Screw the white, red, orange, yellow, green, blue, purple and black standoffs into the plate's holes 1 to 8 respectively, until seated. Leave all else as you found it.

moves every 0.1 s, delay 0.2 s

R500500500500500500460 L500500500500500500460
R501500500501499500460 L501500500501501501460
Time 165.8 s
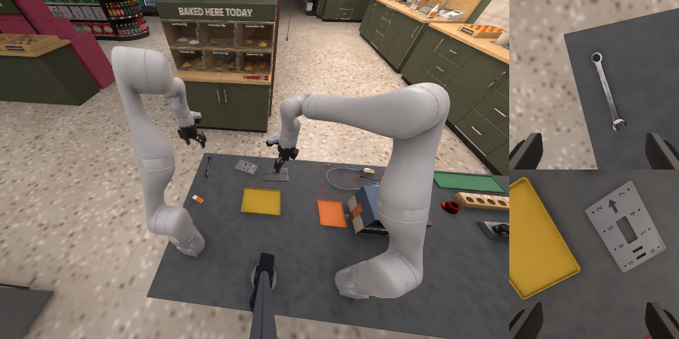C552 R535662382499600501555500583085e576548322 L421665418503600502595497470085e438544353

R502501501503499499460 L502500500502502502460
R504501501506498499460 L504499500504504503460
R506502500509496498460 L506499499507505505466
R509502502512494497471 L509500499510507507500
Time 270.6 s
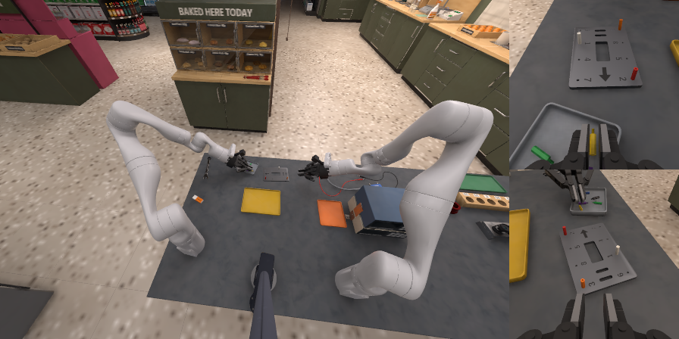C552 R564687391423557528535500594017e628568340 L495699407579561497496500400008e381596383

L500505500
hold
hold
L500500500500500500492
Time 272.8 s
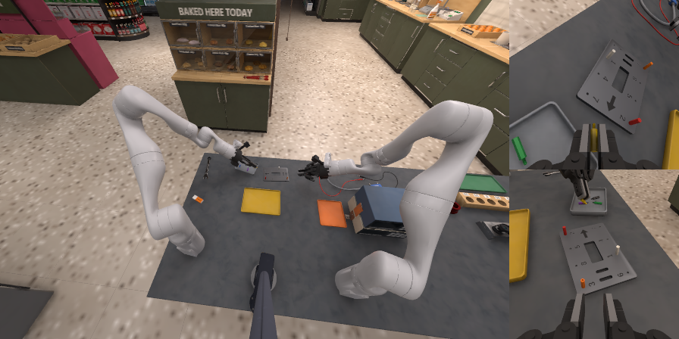C552 R564687391423557528535500594017e628568340 L502693408575566499544448427006e400579383

L509498501480481503500
L509498502481481502500
L508498502481481502500
L509498501482482503500
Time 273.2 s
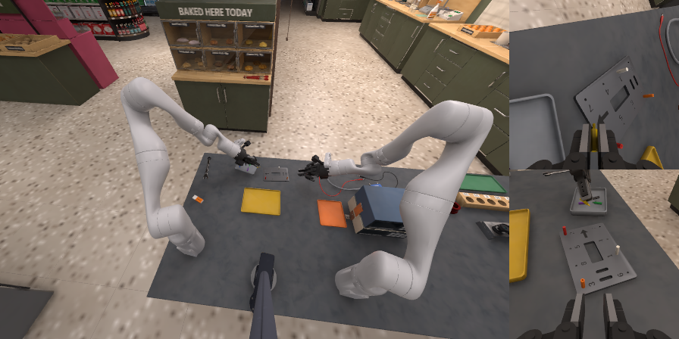C552 R564687391423557528535500594017e628568340 L505692409573568499562433459006e409574383

L508498502483482503500
L508499501483482502500
L507500501483482502500
L508500501484482502500
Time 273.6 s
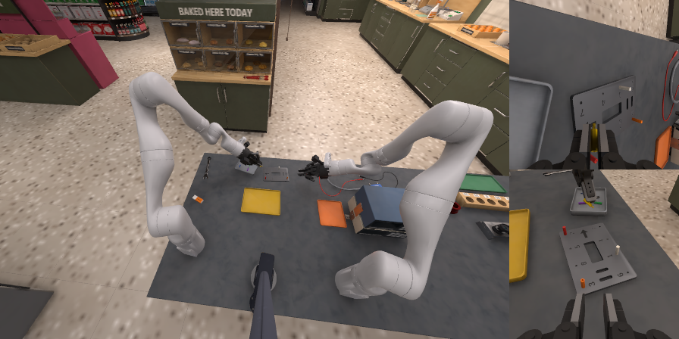C552 R564687391423557528535500594017e628568340 L509691409571570500570429498006e419569382

L508499501484482502500
L508500501484482502500
L507500502485483502500
L507500501485483502500
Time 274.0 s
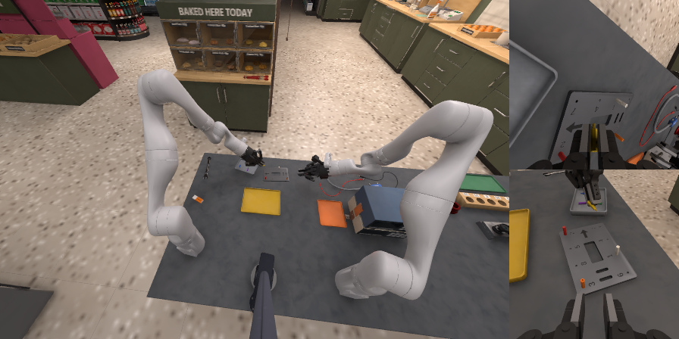C552 R564687391423557528535500594017e628568340 L512691410569572501567435536006e428566380

L507501501486483502500
L508501501486483502500
R499500500500501500517 L507500501486482502500
R493500502499502499500 L507500501486482501500
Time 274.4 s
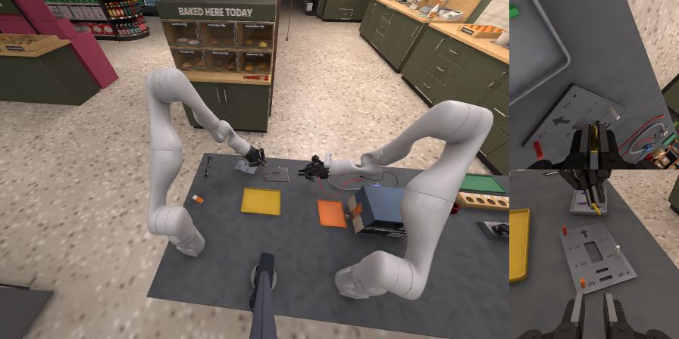C552 R564687391423557528535500594017e628568340 L516691410566575503555449567006e437564378

R486500505498504498500 L507501501486483501500
R477500508497507497500 L507502500486483501500
R471502510497509496500 L507501500487483501500
R469504511498509497500 L507502501487483501500
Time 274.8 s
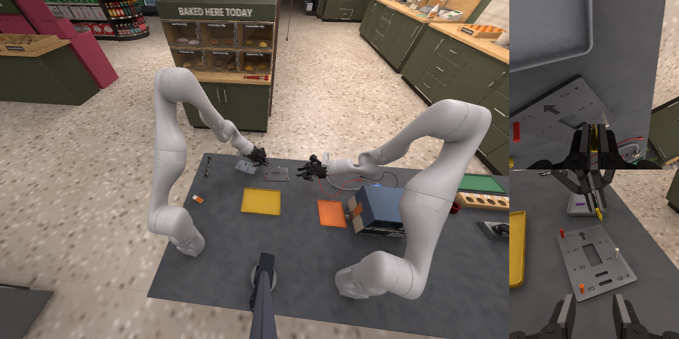C552 R561687392425559530538501593034e625566340 L519692411564577504534467588006e444562376

R473506510499509499500 L507501502487483501500
R477508509501507500500 L507502501488484501500
R479508508502506501500 L506504501490485501500
R482509508503505502500 L504509501492489501500
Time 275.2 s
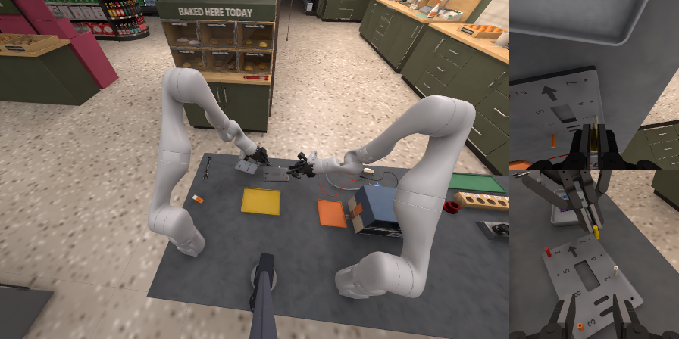C552 R549689397431562537550503587034e616565342 L522692411562578504509488599006e451562375

R483510507504504503500 L502512500495494501500
R488508507503504503500 L500511500498497500500
R492505505502503502500 L501508499
hold
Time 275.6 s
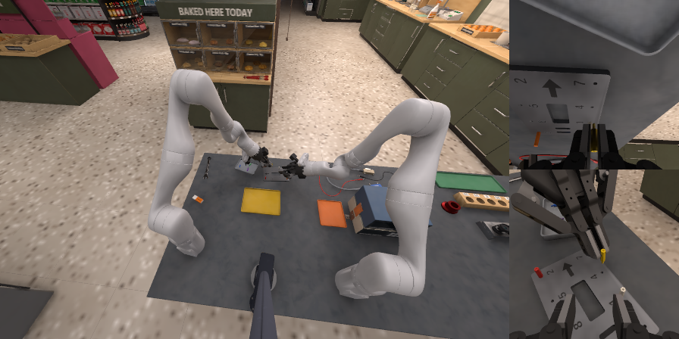C552 R540692400432559544555501583034e610570348 L524696412560580505492500600006e455563375

R499501500 L499502500
hold
L500500500
hold
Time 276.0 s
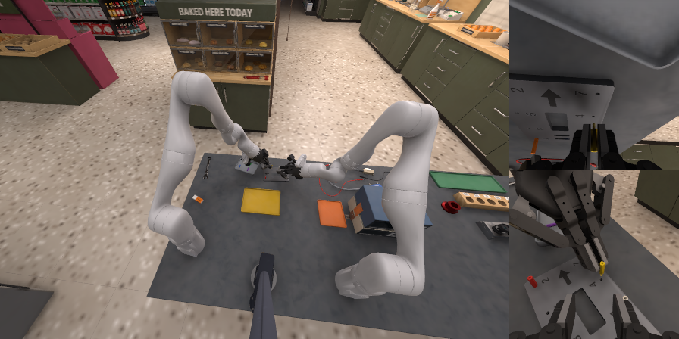C552 R538694402432557547558501582034e608573350 L524698412561579505491500600006e455565377

L501500500500500500490
L501502500
L501503499
L501503499
L500502500
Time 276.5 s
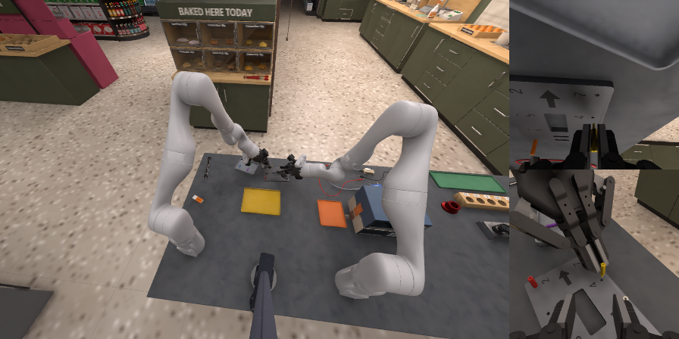C552 R538694402432557547558501582034e608573350 L524699412560580505491500600005e455565377

L500502500
L500502500
L500503500
L500503500
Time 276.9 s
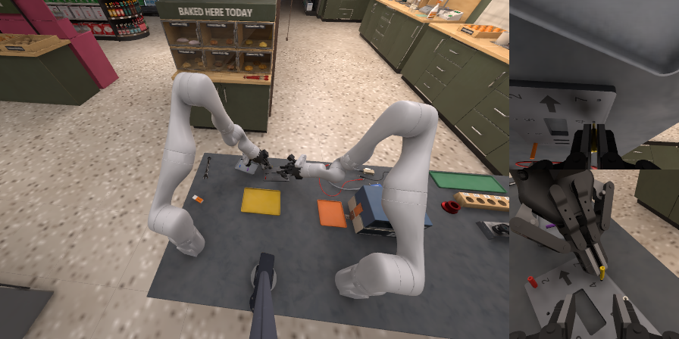C552 R538694402432557547558501582034e608573350 L524700411561579505491500600005e455566378

hold
L500501500
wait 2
L500501500500500500510
L500501500500500500508
hold
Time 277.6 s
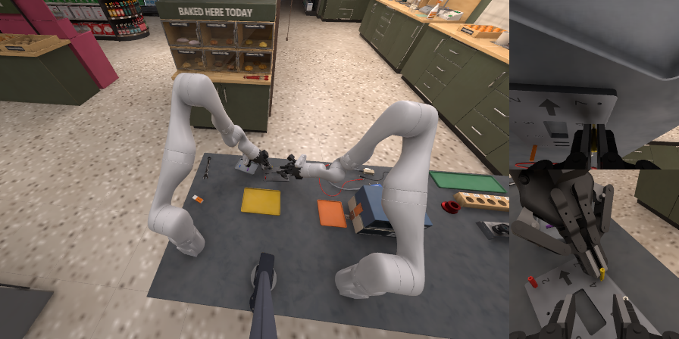C552 R538694402432557547558501582034e608573350 L524700411561579505491500600005e455567378

hold
R500501500 L501499500500501501500
R500504500 L501499500500502503500
R501509500 L502499501500504505500
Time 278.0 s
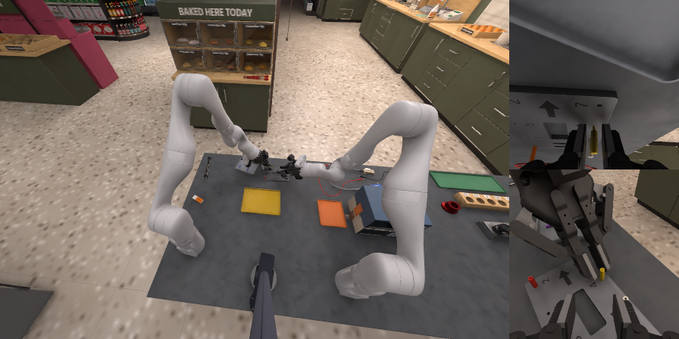C552 R538694402432557547558501582034e608573350 L524701411560579505491500600014e455567379

R501512500 L502499501500507508500
R501514500 L502499501500510512500e542498479
R500514499501500499500 L503499501500512515500e550501476
R500511499 L504500500501513517500e550505476
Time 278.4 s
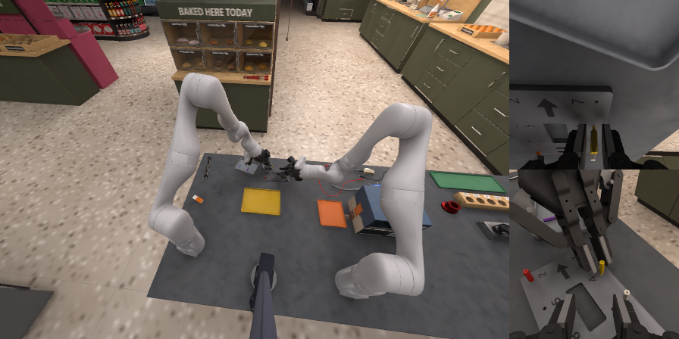C552 R538698402432557547558501582034e608575352 L525700412553585500500500600014e462566375

R500509498 L504501501503515519500
R502507499 L505501499504517521500
R502509498 L505500500506517522500
R502511498 L505501499506516520500
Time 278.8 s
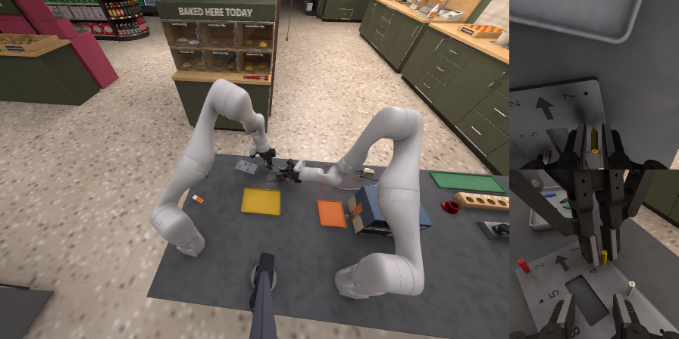C552 R538701401432556548557499582034e607579355 L526700412529596494521500598014e483568365

R502512497 L504501499506512515500
R502513497 L501502499504508510486
hold
L500501500
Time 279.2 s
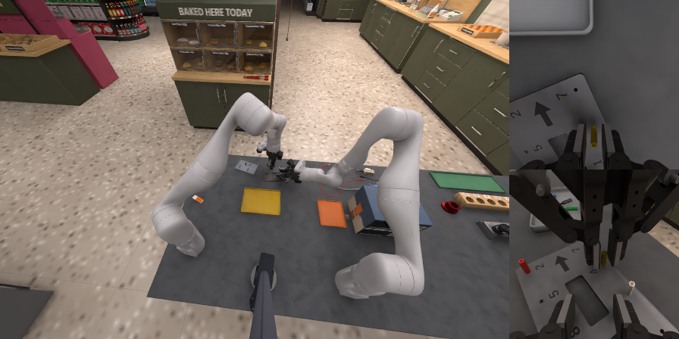C552 R538701401432555548557499582034e607580356 L528700412502600499541500591014e500573355

hold
hold
hold
L501500500500505500500
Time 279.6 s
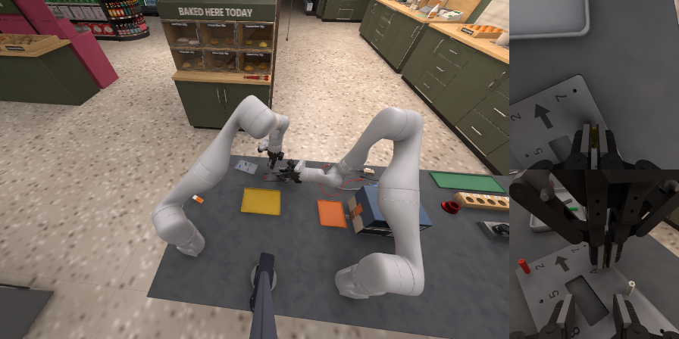C552 R538701401432555548557499582034e608581356 L528700412500600500542500591004e502575354

R502513497498501498500 L501500500500514500500
L501500500500520500500
L501500499500522499500
L501500499500523499500
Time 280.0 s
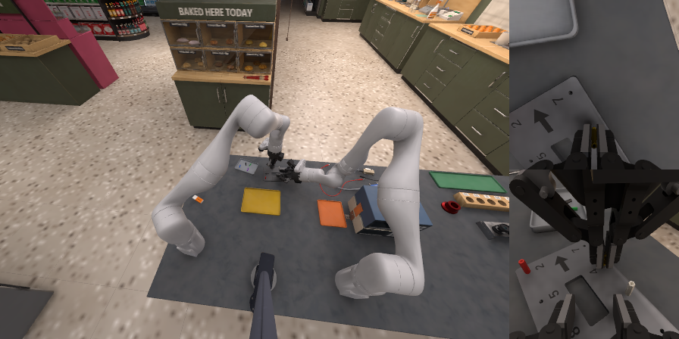C552 R538701401432555548557500582034e608581356 L528700412499600500555501584004e501574354

L501500499500523499500
L501500499500522500500
L501501499500522500500
L501501500499522499500
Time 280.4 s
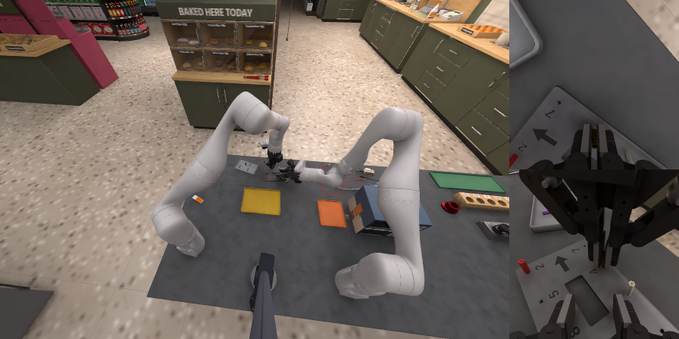C552 R538701401432555548557500582034e608581356 L528700412499600500583500556004e498573357

L501501500499522499500
L501501499500523500500
L501501499500523499500
L501501499500522499500
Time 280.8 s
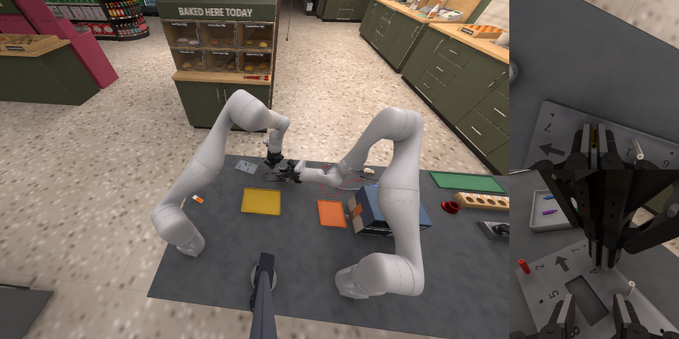C552 R538701401432555548557500582034e608581356 L528700412499600500596501529004e495572359

L501501499500522499500
L501501499500522500500
L501501499499522500500
L501501499499522499500
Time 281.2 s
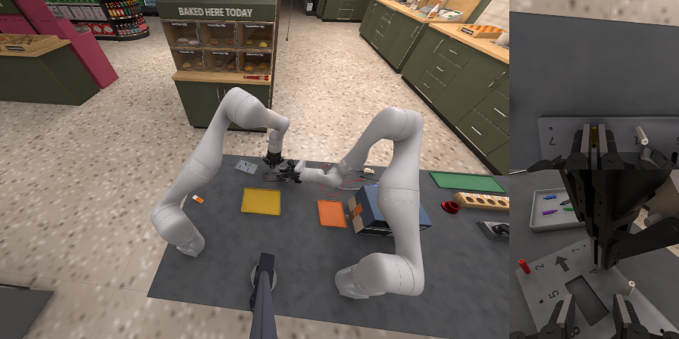C552 R538701401432555548557500582034e608581356 L528700412500600500600500494004e493572361

L501501499500523499500
L501501499500518500510
L501501499499509500505
hold
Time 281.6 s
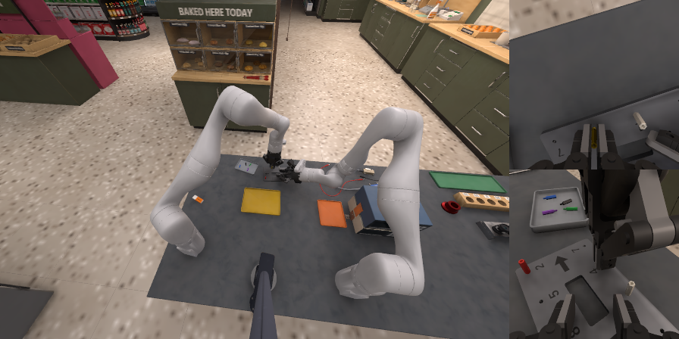C552 R538701401432555548557500582034e608581356 L528700412499600501592501461004e490571364

hold
hold
hold
hold
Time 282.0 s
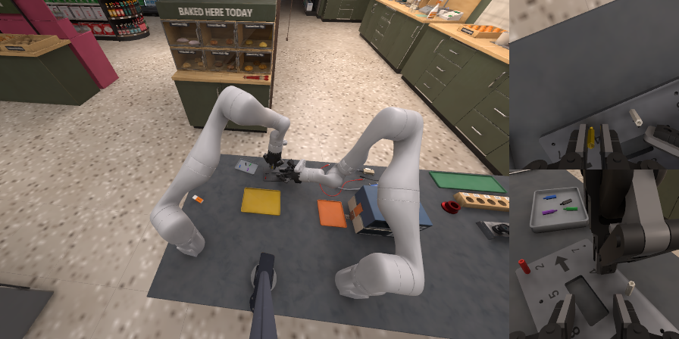C552 R538701401432555548557500582034e608581356 L528701412500600500590500457011e489572365

L499501502500498500500
L499502504500497500500
L500503504500497500500
L501503504500497500500
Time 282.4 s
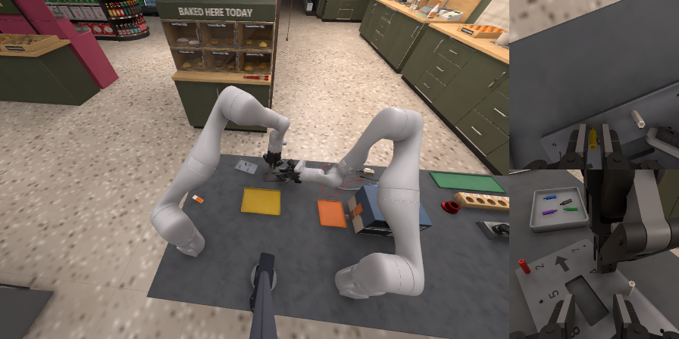C552 R538701401432555548557500582034e608581356 L528701412500600500591500459011e489572365

L499502505500497500500
L496501504500497500500
L493500494500497500500
L491500485500497500500
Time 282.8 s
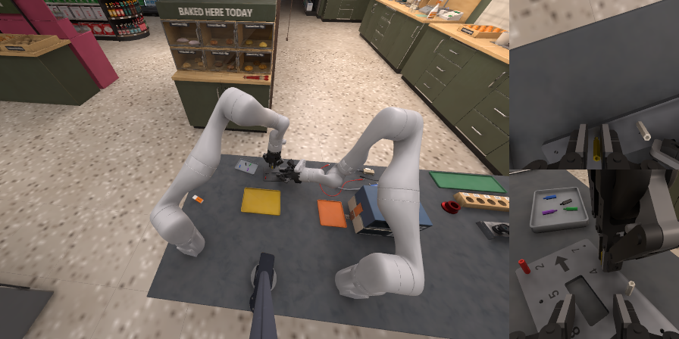C552 R538701401432555548557500582034e608581356 L528702414500600500593500463011e489573366

L497501485500497500500
L506500493500497501500
L510500506500497501500
L508500517500497500500
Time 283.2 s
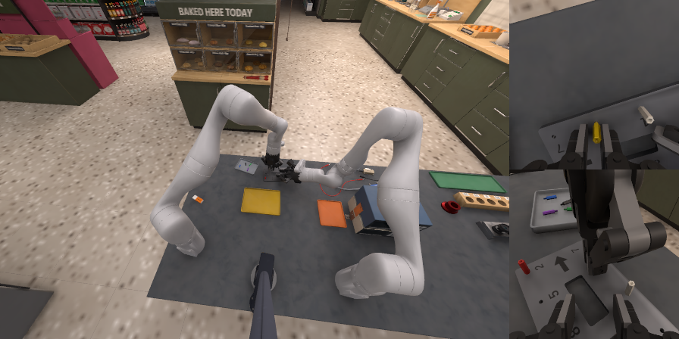C552 R538701401432555548557500582034e608581356 L526702410500600500595500467011e489570364

L502499515500498499500
L494500506500498499500
L490500493500497500500
L493500483500497500500
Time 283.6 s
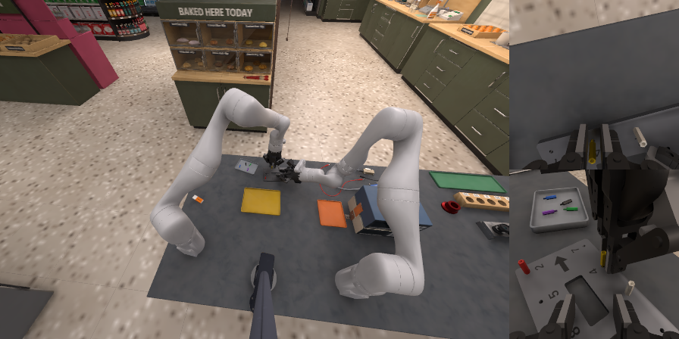C552 R538701401432555548557500582034e608581356 L528702414500600500596500471011e491574365

L499500485500497500500
L506500493500497500500
L510500507500497500500
L506500517500497501500
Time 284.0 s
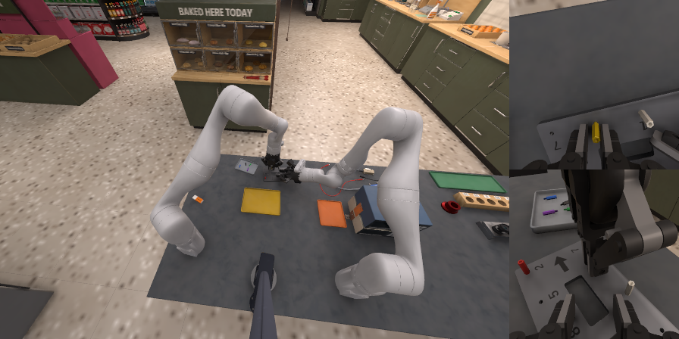C552 R538701401432555548557500582034e608581356 L527702409500600500597500476011e490570363

L501499515500497500500
L494500506500497499500
L491500493500497499500
L494501482500498500500
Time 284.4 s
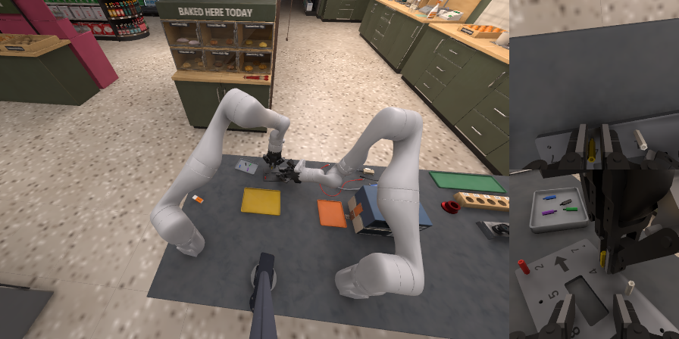C552 R538701401432555548558500582034e607581356 L528702414500600500598500480011e491574364

L500501485500498501500
L507500495500497501500
L509500509500497500500
L505501517499497500500
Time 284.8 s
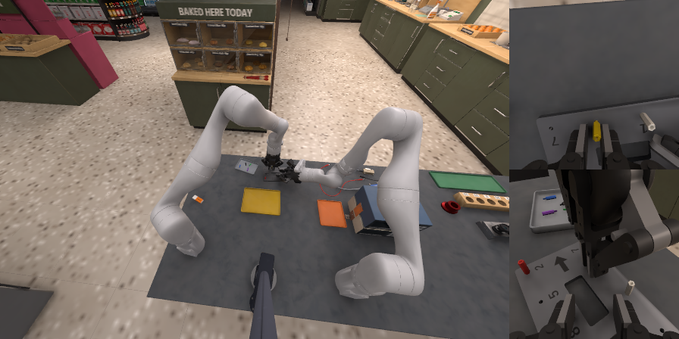C552 R538701401432555548558500582034e607581356 L527702410500600500599500485011e491570362

L499500515500497499500
L493500505500497499500
L492500492501497500500
L496500482500497500500
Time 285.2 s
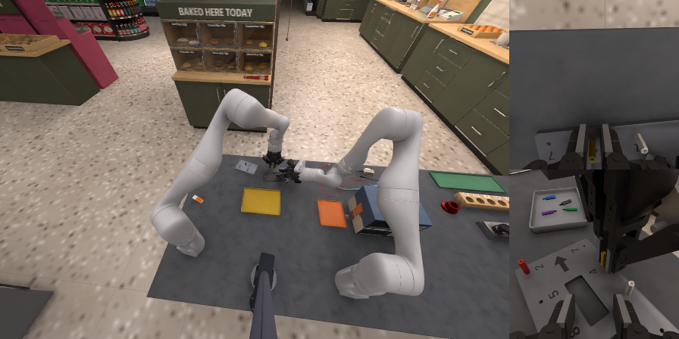C552 R538701401432555549558500582034e607581356 L528702414500600500599500489011e492574364

L501501483499497501500
L507501495500497501500
L508501509500498500500
L503500519500498500500
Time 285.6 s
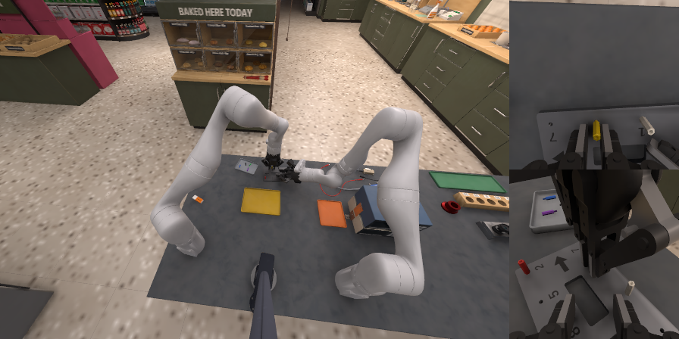C552 R538701401432555548558500582034e607581356 L527702409500600500600500494011e491570361

L498499516500497500500
L492499505500497500500
L493500491500497500500
L498501481500497500500
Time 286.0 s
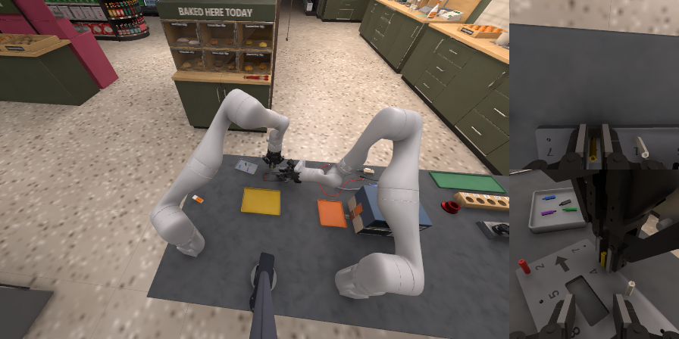C552 R538701402432555549558500582034e607581356 L527702415499600500600501498011e493574364

L502502484500497500500
L507501495500497500500
L507500510500497500500
L502500518
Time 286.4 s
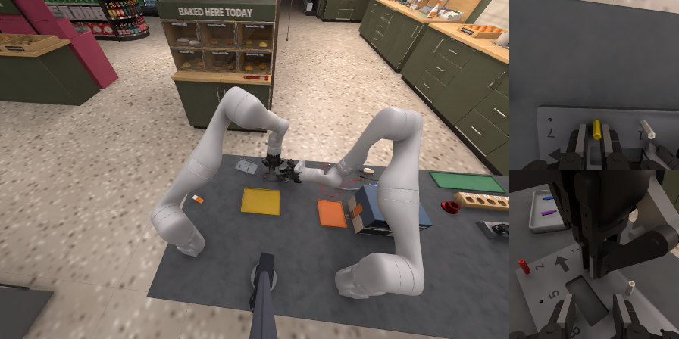C552 R538701402432555549558500582034e607581356 L527702409500600500600500503011e492571361

L496500515500498500500
L492500504500497500500
L493501489500497500500
L499500482500497500500
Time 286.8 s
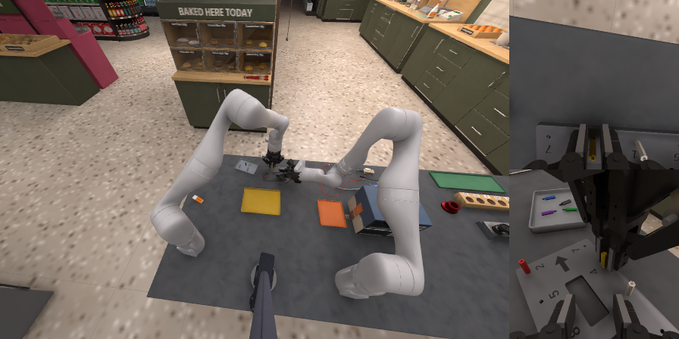C552 R538701402432555549558499582034e607581356 L527702414500600500600500507011e493574363

L504501485499497501500
L507501496500497501500
L506500511500497500500
L500500518499497500500
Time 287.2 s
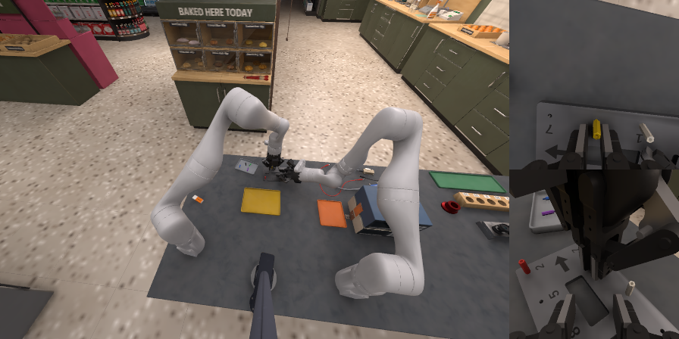C552 R538701402432555548558500582034e607581356 L528702410500600500599500512011e493571360

L494500516500497499500
L492500503500497500500
L495500488500497500500
L501500481500497500500
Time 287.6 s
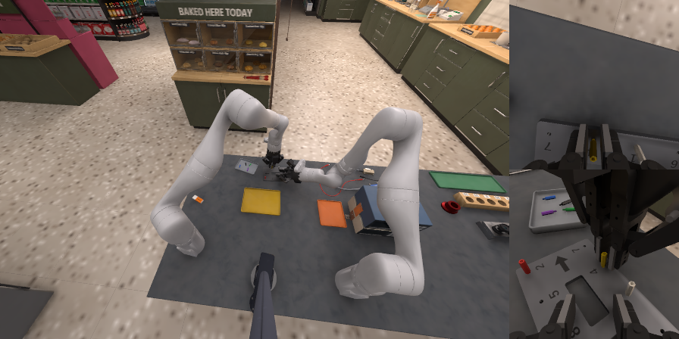C552 R538701402432555549558499582034e607581356 L527702415500600499599500516011e493574363

L505501485500497501500
L507501497500497501500
L503500511500498500500
L496500516499498500500
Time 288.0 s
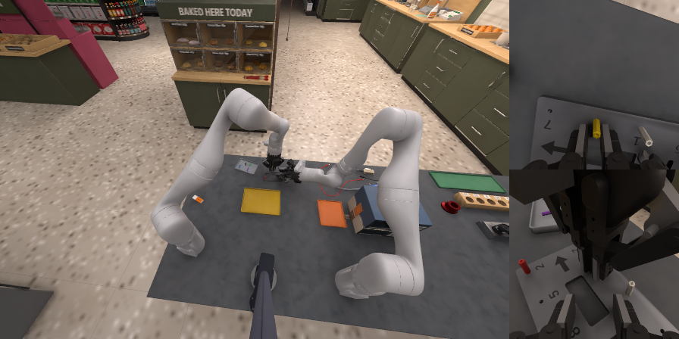C552 R538701402432555548558500582034e607581356 L528702410500600500598500522011e495572359

L496500513500498500500
hold
hold
hold
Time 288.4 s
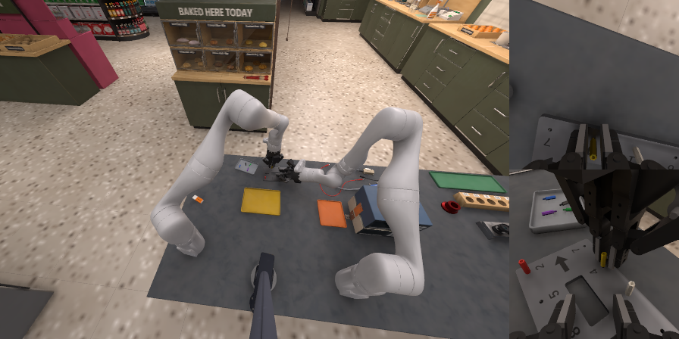C552 R538701402432555548558500582034e607581356 L527702414500600500597500524011e494574362

L496500501500499500500
L494500499500498500500
L497500491500498500500
L503500482500498500500
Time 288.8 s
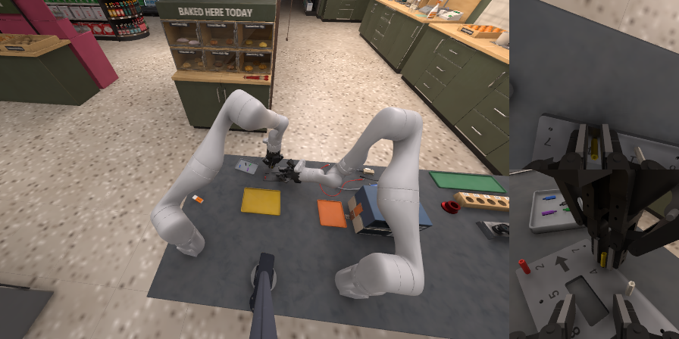C552 R538701402432555548558500582034e608581356 L526702414500600500597501525011e494574362

L507501485499498500500
L509501496499498500500
L505500512500498500500
L497500518500498500500
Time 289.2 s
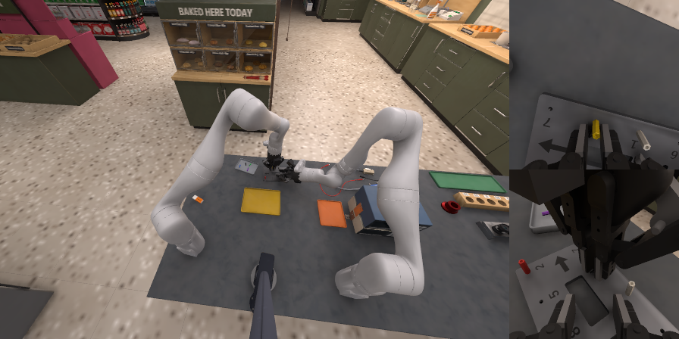C552 R538701401432555548558500582034e607581356 L528702410500600500596500528011e495571359

L492500515501497500500
L491500502
L497501487500498500500
L504500482500497500500
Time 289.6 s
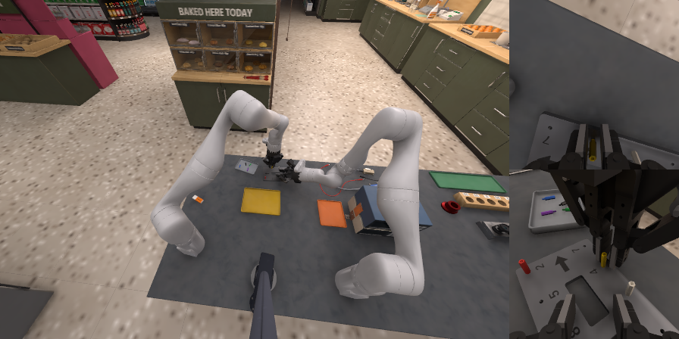C552 R538701402432555549558499582034e607581356 L527702415499600500595501532011e495574362

L508501486
L508501499500498500500
L503501512500498500500
L495500518500498500500
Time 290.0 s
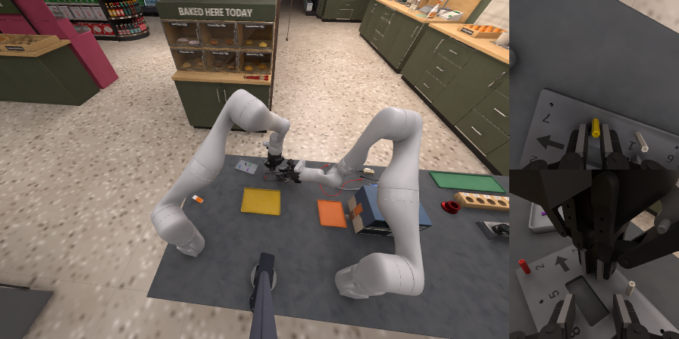C552 R538701402432555549558500582034e607581356 L529702410500600500594500535011e496572358

L491500514500497500500
L491500502
L498501487500498500500
L505500482500497500500
